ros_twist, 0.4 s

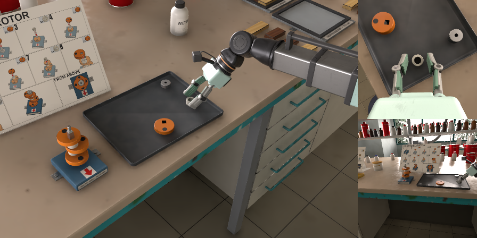R 271 -694 925, 56 -32 -76, -50 -87 0, 46. Base. Camera 994 -50 1746, -53 -50 -69, -72 70 4

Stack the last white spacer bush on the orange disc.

twist: {linear: {x: 0.000, y: 0.000, z: 0.000}, angular: {x: 0.00, y: 0.00, z: 0.00}}
gripper: {position: 0.017}
cmd_vel: {linear: {x: 0.000, y: 0.000}, angular: {z: 0.000}}
